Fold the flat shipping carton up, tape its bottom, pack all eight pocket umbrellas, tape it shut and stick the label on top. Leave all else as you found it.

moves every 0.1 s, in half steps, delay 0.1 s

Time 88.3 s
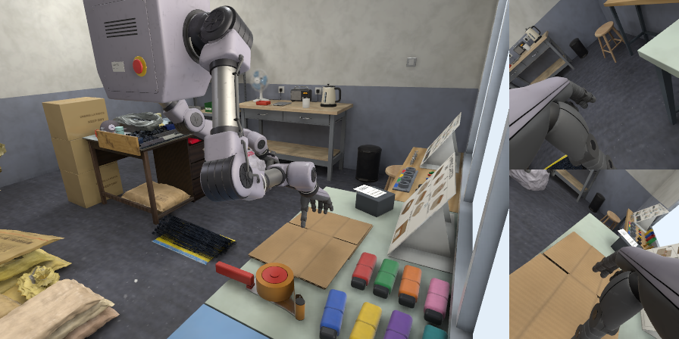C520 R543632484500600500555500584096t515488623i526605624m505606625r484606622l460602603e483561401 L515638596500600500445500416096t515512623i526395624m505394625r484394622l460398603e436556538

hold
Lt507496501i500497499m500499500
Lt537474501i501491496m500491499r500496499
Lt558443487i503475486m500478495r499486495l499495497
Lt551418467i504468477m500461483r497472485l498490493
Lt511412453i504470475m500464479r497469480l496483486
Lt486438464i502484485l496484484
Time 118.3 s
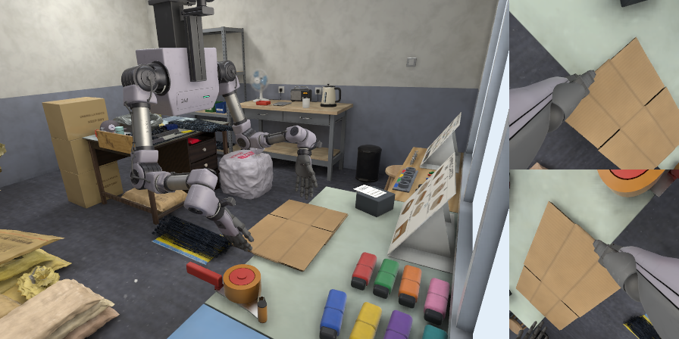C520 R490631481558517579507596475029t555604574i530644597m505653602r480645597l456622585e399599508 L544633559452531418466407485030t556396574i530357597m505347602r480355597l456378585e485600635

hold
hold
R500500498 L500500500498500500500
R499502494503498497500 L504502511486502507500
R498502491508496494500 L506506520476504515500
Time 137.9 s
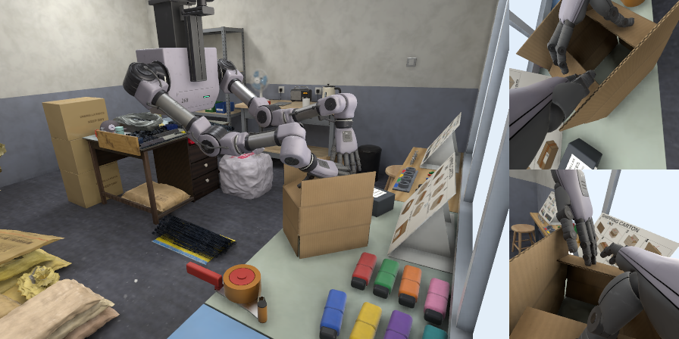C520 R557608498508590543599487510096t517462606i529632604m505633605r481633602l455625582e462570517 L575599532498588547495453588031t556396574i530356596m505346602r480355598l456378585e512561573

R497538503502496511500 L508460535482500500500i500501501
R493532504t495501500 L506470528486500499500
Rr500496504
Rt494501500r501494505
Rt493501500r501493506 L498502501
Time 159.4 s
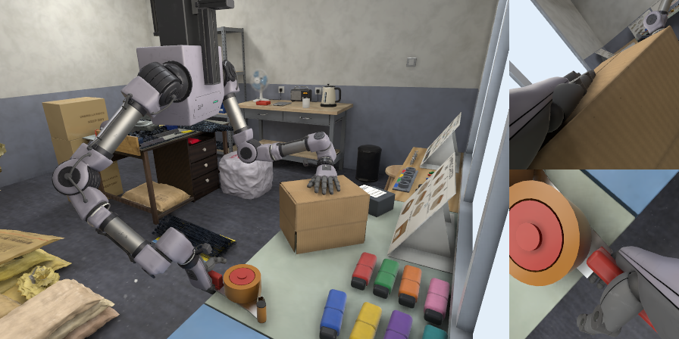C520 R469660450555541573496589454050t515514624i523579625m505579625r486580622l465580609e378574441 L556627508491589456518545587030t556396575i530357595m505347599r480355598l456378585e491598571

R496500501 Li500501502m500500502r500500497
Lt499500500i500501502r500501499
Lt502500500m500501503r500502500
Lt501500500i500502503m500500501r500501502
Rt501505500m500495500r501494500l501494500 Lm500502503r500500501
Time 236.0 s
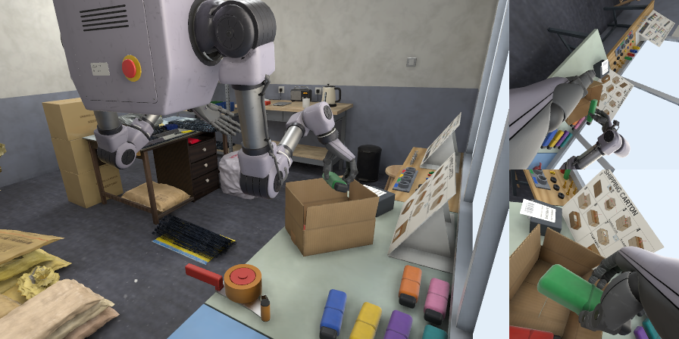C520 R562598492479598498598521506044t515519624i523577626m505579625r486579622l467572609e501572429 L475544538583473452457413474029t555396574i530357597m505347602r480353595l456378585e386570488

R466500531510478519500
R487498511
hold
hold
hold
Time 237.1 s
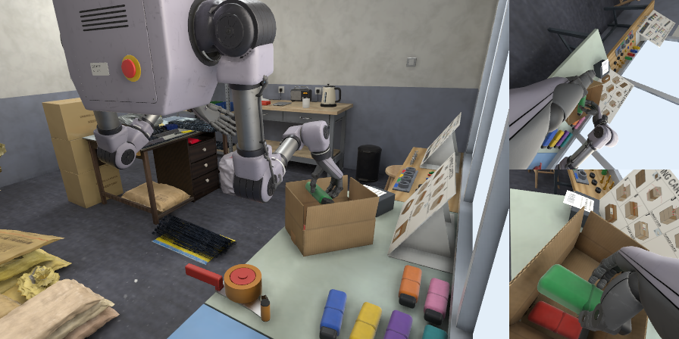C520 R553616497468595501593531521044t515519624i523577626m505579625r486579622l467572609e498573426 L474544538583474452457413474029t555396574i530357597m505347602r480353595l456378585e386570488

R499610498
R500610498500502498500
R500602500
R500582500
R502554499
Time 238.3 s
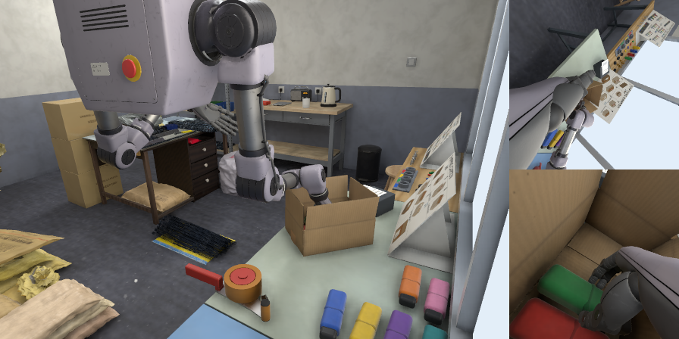C520 R553649497468595503593531521045t515519624i523578626m505579625r486579622l467573609e499573426 L475544538583473452457413474029t555396574i530357597m505347602r480353595l456378585e386570488

Ri500501500
Rt501500500i500501500m500502500r500502500l500502500
Rt500497500i500502500m500503500r500503500l499504500
R500500500t500493500i500505500m500506500r499506500l498510500
Rr500504500
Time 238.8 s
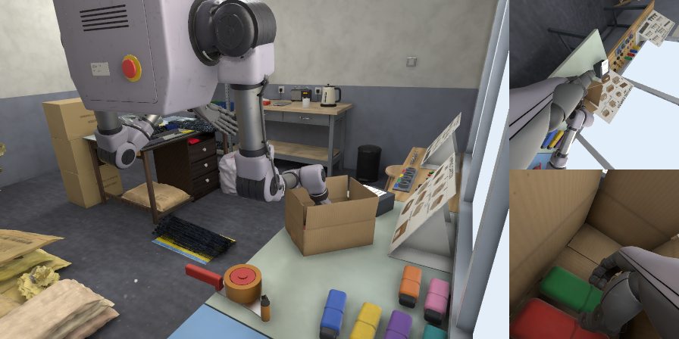C520 R553649497468595503593531521049t515516624i523580626m505581625r486582622l466576609e499573426 L475544538583474452457413474029t555396574i530357597m505347602r480353595l456378585e386570488

Rm500502500r500502500
Rm500499500r500499500
Rm500498500
hold
R500490500
R500472500
R500448500
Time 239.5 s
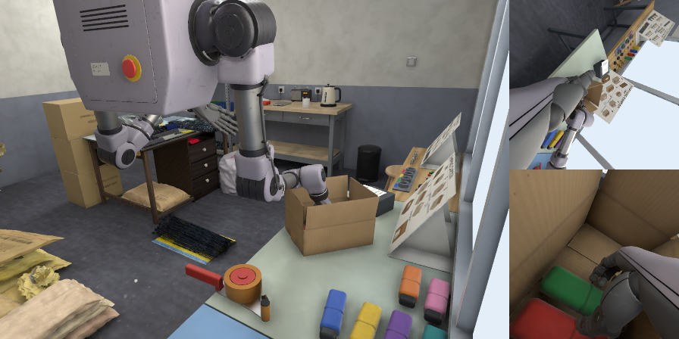C520 R553648497468595503593531521058t515511624i524583626m505583625r486584622l464583609e499573426 L475544538583474452457413474029t555396574i530357597m505347602r480353595l456378585e386570488

R500424500
R500408502
R500400502
R502400500
R504398501
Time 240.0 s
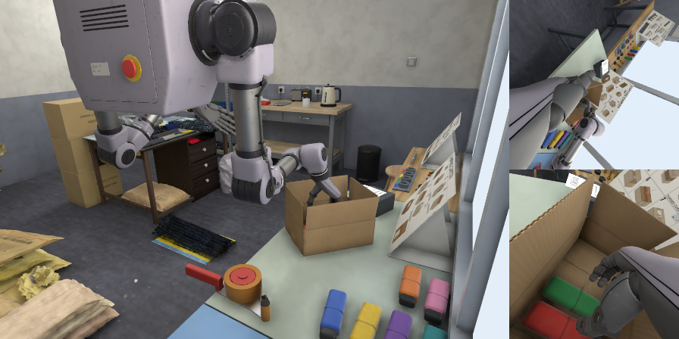C520 R553628497469595503593530521058t515511624i524583626m505583625r486584622l464583609e496574424 L475544538583474452457413474029t555396574i530357597m505347602r480353595l456378585e386570488

R506402501
R509400504
R514420485497500497500
R518460451490504489500
R519492420488510483500
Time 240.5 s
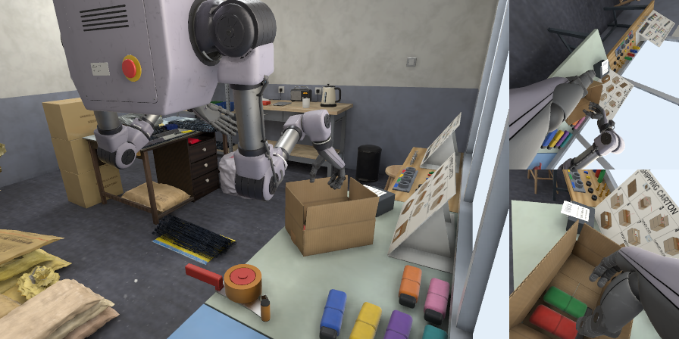C520 R555603496469595503593529521058t515511624i524583626m505583625r486584622l464583609e499573427 L475544538583474452457413474029t555396574i530357597m505347602r480353595l456378585e386570488

R522506407487518478500
R528510408489524479500
R534518416492530482500
R538526427497532485500
R540532433499536485500
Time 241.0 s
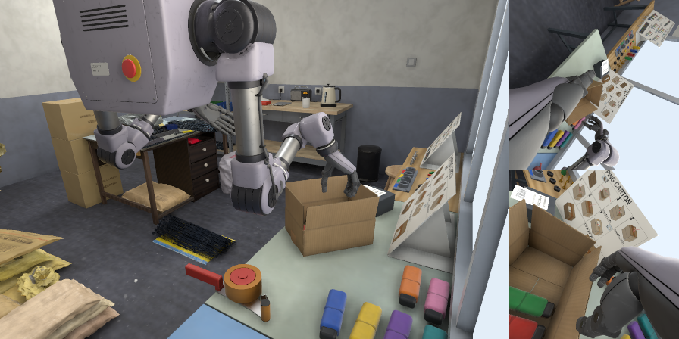C520 R562603473486599497599514501058t515511624i524583626m505583625r486584622l464583609e498575411 L475544538583474452457413474029t555396574i530357597m505347602r480353595l456378585e386570488

R543538440502536484500
R546542443504536484500
R548546444505536487500
R553548443507536487500
R557546441507534487500
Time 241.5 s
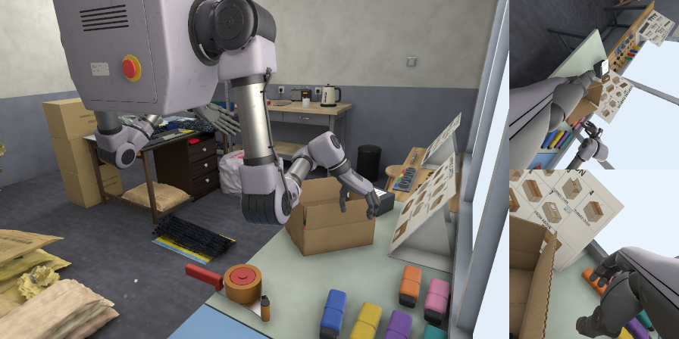C520 R574614457498600502595502469058t515511624i524583626m505583625r486584622l464583609e505573396 L475544538583474452457413474029t555396574i530357597m505347602r480353595l456378585e386570488

R556546437505530487500
R559542434503524488500
R557538431498518489500
R552530436496510491500
R541522448493502494500
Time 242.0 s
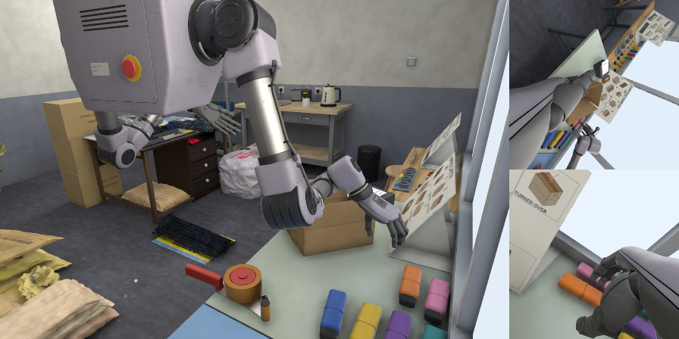C520 R590626440510599504584494446058t515511624i524583626m505583625r486584622l464583609e515569386 L475544538583474452457413474029t555396574i530357597m505347602r480353595l456378585e386570488

R525512465492498498500
R512504484
hold
hold
hold
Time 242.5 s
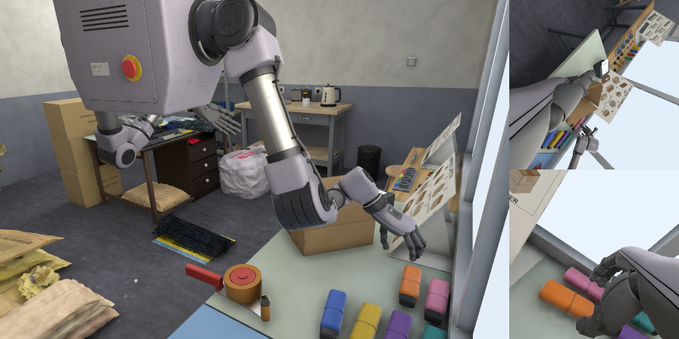C520 R596629432512599500583490446058t515511624i524583626m505583625r486584622l464583609e520566382 L475544538583474452457413474029t555396574i530357597m505347602r480353595l456378585e386570488

hold
R516542493t500498500i500502500m500502500r500502500l500502500
R532584485500498500500
R535594484
R528584484500498498500
R517570490
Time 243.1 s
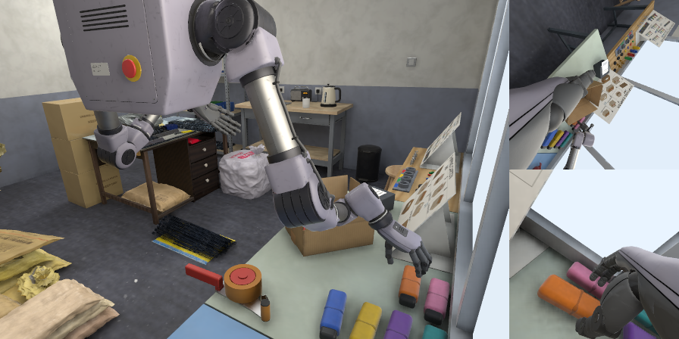C520 R601642429512599500584490447061t515509624i524585626m505585625r486586622l464585609e521568387 L475544538583473452457413474029t555396574i530357597m505347602r480353595l456378585e386570488

R505552497
R498530500
R500508500500500500500
R500500500
hold
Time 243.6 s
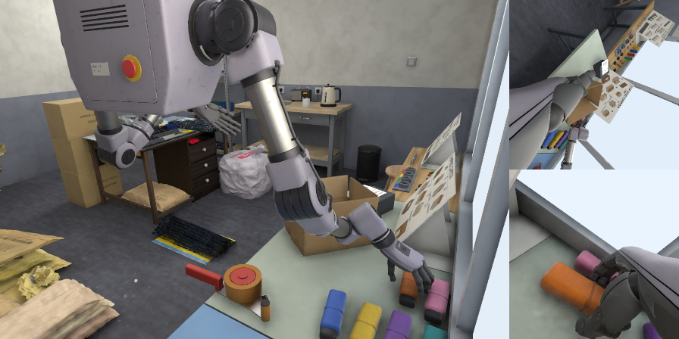C520 R603654428513599500584489447061t515509624i524585626m505585625r486586622l464585609e521569395 L475544538583473452457413474029t555396574i530357597m505347602r480353595l456378585e386570488

hold
R500500500
Rt500504500i500498500m500496500r500497500l501497500
Rt500507500i499494500m500493500r501493500l501493500
Rt500510500i499491500m500498500r501490500l502491500
Rt500511500i499490500m500502500r501489500l502490500
Rt500509500r500496500l501496500
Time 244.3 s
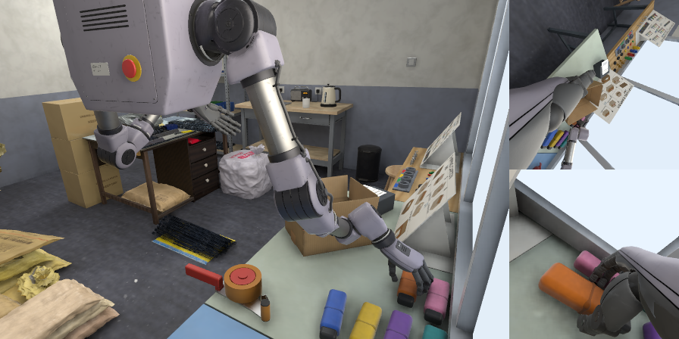C520 R603654428513599500584489447051t515515624i524580626m505581625r486580622l465579609e521569395 L475544538583473452457413474029t555396574i530357597m505347602r480353595l456378585e386570488

Rt501501500i500499500m500497500
R500502500t501506499i500498499m500494500r500498499
Rt501510498i500495499m500493499r500497499
hold
Rt501513498i499492499m500495499r500498500l500498500
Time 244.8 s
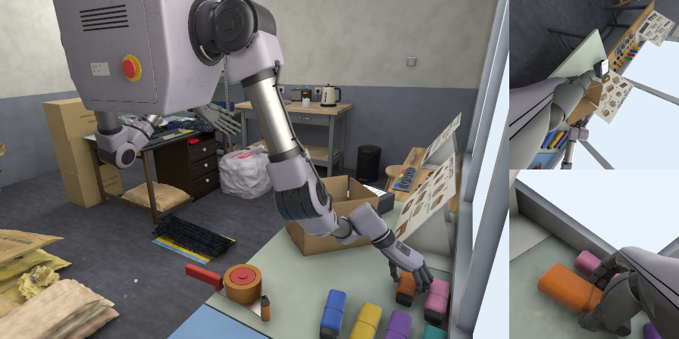C520 R603654428513599500584489447045t515518624i523577626m505579625r487577622l466574609e521569395 L475544538583474452457413474029t555396574i530357597m505347602r480353595l456378585e386570488

Rl501497500
hold
Rm500497500
hold
R500492500
R500474500
R500452500
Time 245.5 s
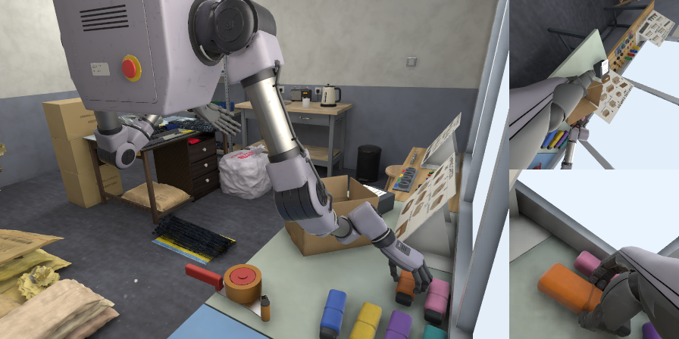C520 R603653428513599500584490447044t515518624i523577626m505577625r487577622l467572609e521569394 L475544538583474452457413474029t555396574i530357597m505347602r480353595l456378585e386570488

R502434499
R502424511498502500500
R501418529496506499500
R496408551492510500500
R489394565492510500500
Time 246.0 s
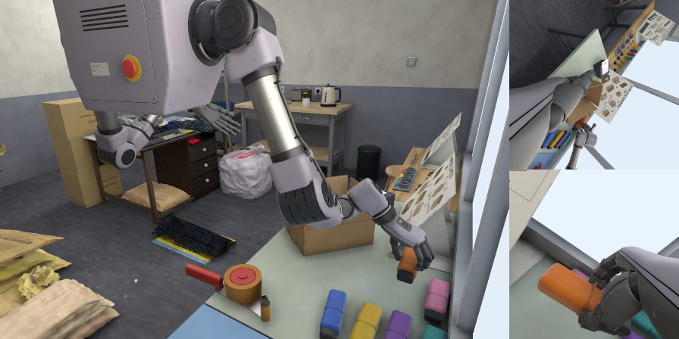C520 R603637430513599499583488446044t515518624i523577626m505577625r487577622l467572609e523567387 L475544538583473452457413474029t555396574i530357597m505347602r480353595l456378585e386570488

R477390573491506502500
R464390576493500504500
R455400578497494505500
R448410580498488508500
R448426582500482510500
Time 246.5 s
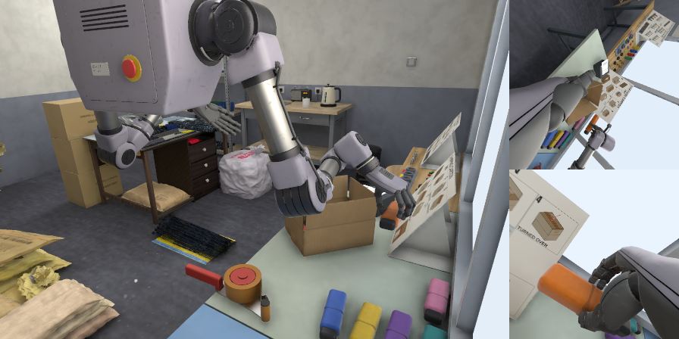C520 R595606451511599493583487445044t515518624i523577626m505577625r487577622l467572609e522570399 L475544538583473452457413474029t555396574i530357597m505347602r480353595l456378585e386570488

R450442583501476513500
R450458581503470515500
R452472581504466517500
R456486582506462520500
R457494586508458520500
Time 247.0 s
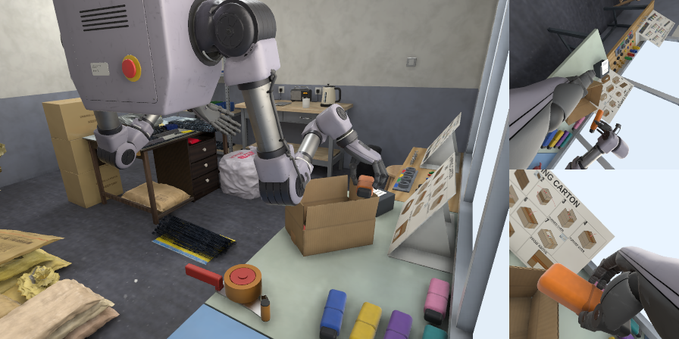C520 R581594472499600496595500468044t515518624i523577626m505577625r487577622l467572609e513572417 L475544538583473452457413474029t555396574i530357597m505347602r480353595l456378585e386570488

R455504588509454521500
R453512586511452523500
R455516580513452524500
R459516570513458522500
R470514550511470515500
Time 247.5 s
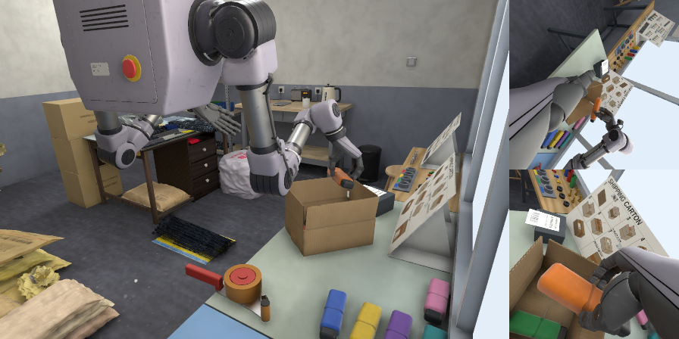C520 R568597495480598500597520511044t515518624i523577626m505577625r487577622l467572609e508572430 L475544538583473452457413474029t555396574i530357597m505347602r480353595l456378585e386570488

R487506522
hold
hold
R502500500
R502506500
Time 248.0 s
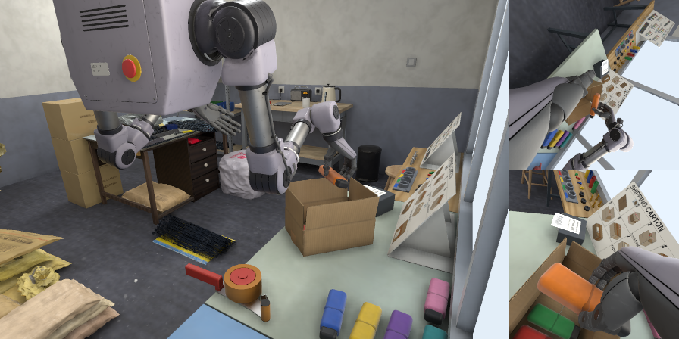C520 R565598500475597501595524521044t515518624i523577626m505577625r487577622l467572609e507571432 L475544538583473452457413474029t555396574i530357597m505347602r480353595l456378585e386570488

R506544493502496500500
R508586485502494500500
R506608483502494500500t500513498r500497499
R505610489
R503610495502498500500
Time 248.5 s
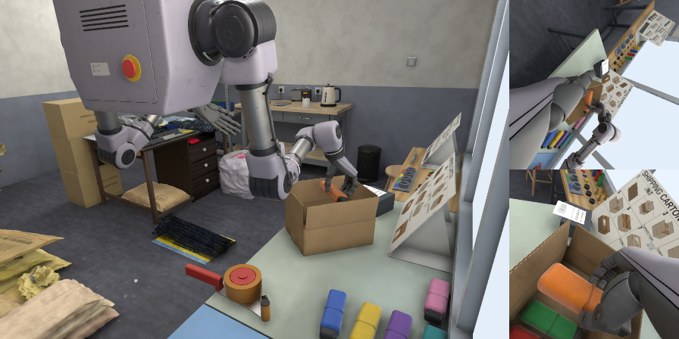C520 R567616497475597501594524525044t515518624i523577626m505577625r487577622l467572609e507572426 L475544538583474452457413474029t555396574i530357597m505347602r480353595l456378585e386570488

R503612497
R500610498
R500606498
R499584498
R500554498i500493499r500499500
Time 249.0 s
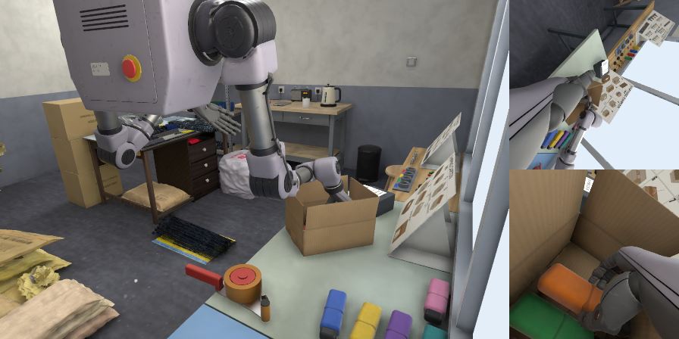C520 R567644497474597501593525525044t515518624i523577626m505577625r487577621l467571609e508572426 L475544538583474452457413474029t555396574i530357597m505347602r480353595l456378585e386570488

R500530498
hold
hold
hold
hold
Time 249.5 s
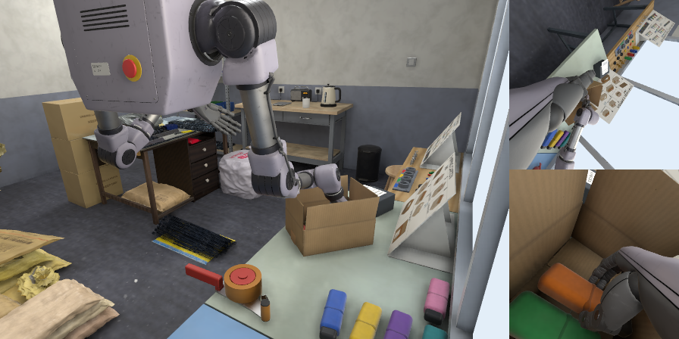C520 R568648497474597502594524525044t515519624i523577626m505578625r486578622l467571609e509572428 L475544538583473452457413474029t555396574i530357597m505347602r480353595l456378585e386570488

hold
Rt500506499i500496499m500498499r500499500
Rt500499500i500499500m500499500r500499500
Ri500501500m500501500r500501500l500501500
hold
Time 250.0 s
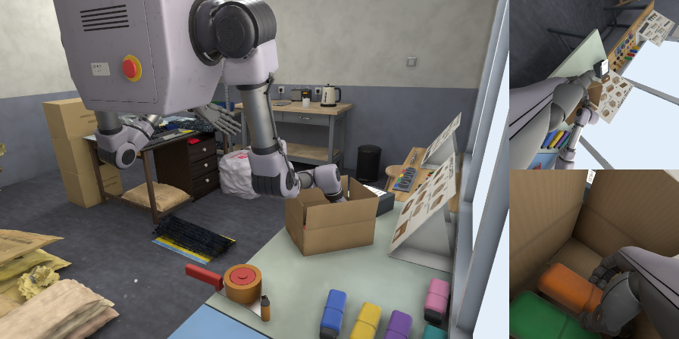C520 R567649497474597502594525525046t515517624i523578625m505578625r486578622l467571609e509572428 L475544538583473452457413474029t555396574i530357597m505347602r480353595l456378585e386570488

Rt500501500i500501500m500502500r500502500l500502500
Rt500499500i500501500r500502500l500502500
Rt500495500i500505500m500505500r500505500l499505500
Rt500494500m500504500l498508500
Ri500503500
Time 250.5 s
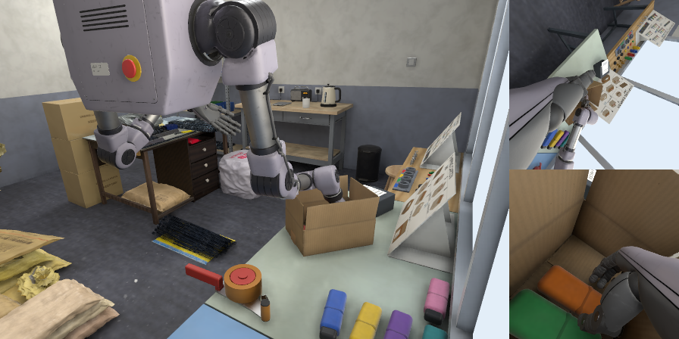C520 R567650497474597502594524525053t515514624i524582626m505582626r486582622l466576610e508572428 L475544538583474452457413474029t555396574i530357597m505347602r480353595l456378585e386570488

Rl499506500
Rl499504500
hold
R500490500
R500472500
R500448500
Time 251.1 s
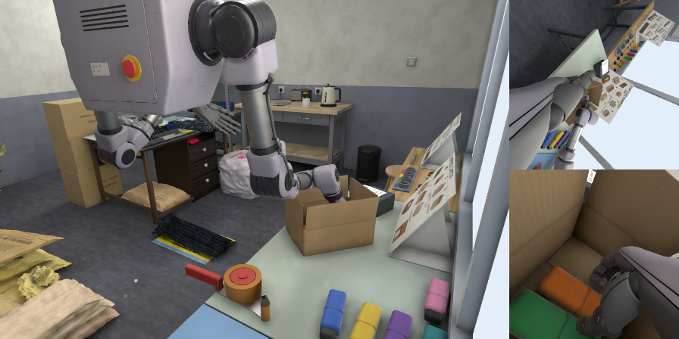C520 R567648497475597502594524525058t515511624i524584626m505583625r486584622l464584610e508572428 L475544538583474452457413474029t555396574i530357597m505347602r480353595l456378585e386570488

R500424500
R502408500
R502398500
R500398500
R498400500
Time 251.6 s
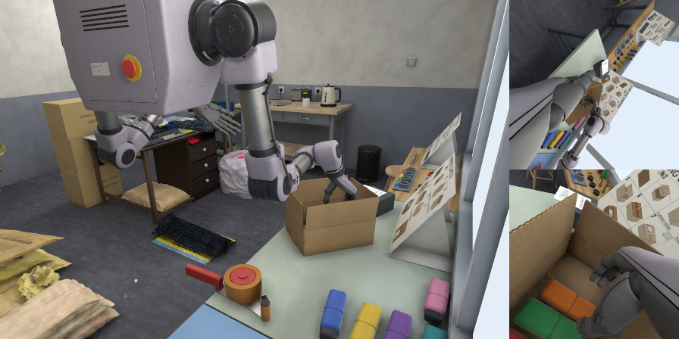C520 R567626497475597502594524525058t515510624i524584626m505584625r486584622l464584610e507573424 L475544538583474452457413474029t555396574i530357597m505347602r480353595l456378585e386570488

R498396500
R498398500
R496424481503504497500
R492468447507510487500
R480502409508516481500
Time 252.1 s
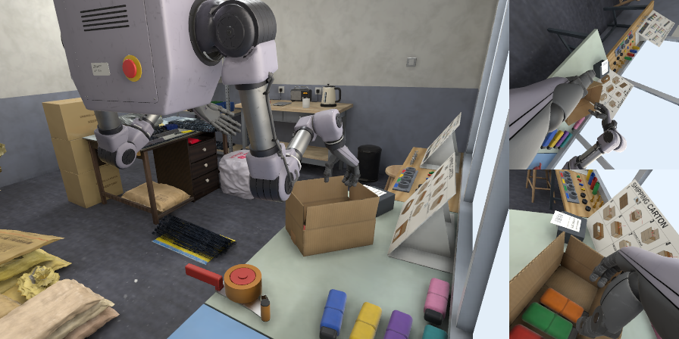C520 R566602494478597505595521524058t515510624i524584626m505584625r486584622l464584610e507573424 L475544538583473452457413474029t555396574i530357597m505347602r480353595l456378585e386570488

R467512385511520478500
R462514380508520481500
R458518381501518486500
R456524383496520489500
R452534388493522494500
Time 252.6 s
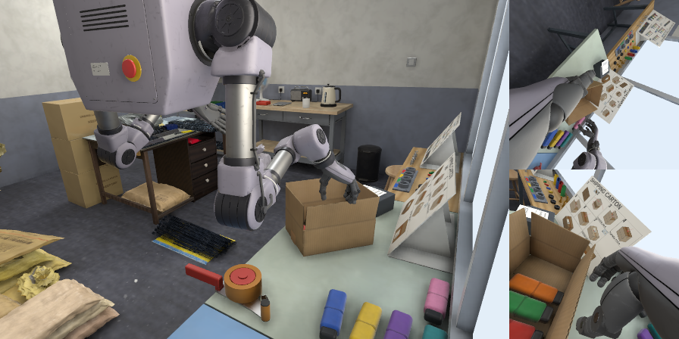C520 R558605465496599512600503508058t515510624i524584626m505584625r486584622l464584610e490573394 L475544538583474452457413474029t555396574i530357597m505347602r480353595l456378585e386570488

R454542391488524497500
R455548395486524497500
R455552395486526497500
R453554392488528497500
R454552389491530494500
